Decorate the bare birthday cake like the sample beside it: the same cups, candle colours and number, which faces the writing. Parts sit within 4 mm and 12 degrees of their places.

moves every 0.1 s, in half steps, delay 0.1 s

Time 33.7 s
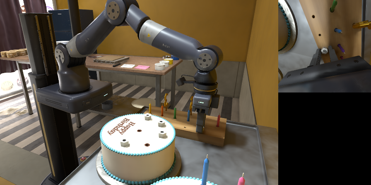C520 R550584390500600500544500590028e486490433

hold
R498498500500500498496
hold
hold
hold
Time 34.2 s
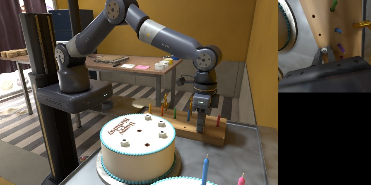C520 R550583390500600500544500590019e485490433

R498478502
R496454499
R494434497
R489424492
R472420475
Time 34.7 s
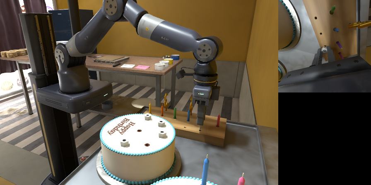C520 R549575390501600499544500590019e483486434

R450424457
R437440443
R428456435
R422468432502500502500
R420476432
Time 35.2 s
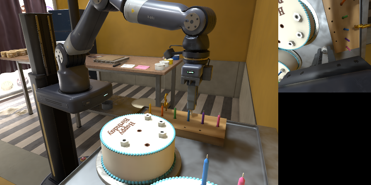C520 R536557378501600500544500590019e473477431

R421486428
R420490430
R420496430
R424500433
R436508445
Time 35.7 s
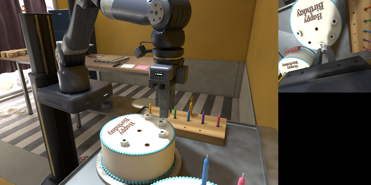C520 R515554358500600500544500590019e463476422

R452514460
R475514480
R491510494
R498506502
hold
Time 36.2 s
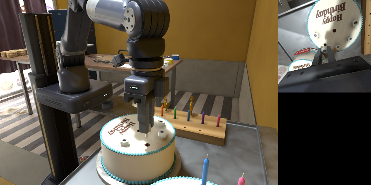C520 R504557348500600500544500590019e459479417

hold
R500498502
hold
hold
hold
R499498504
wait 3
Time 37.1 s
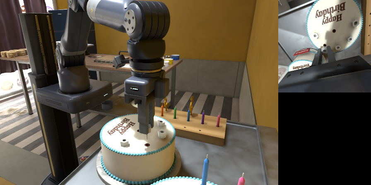C520 R504557348500600500544500590019e459479417

R500510502
R500524502
R500530502
R498528502
R498526502
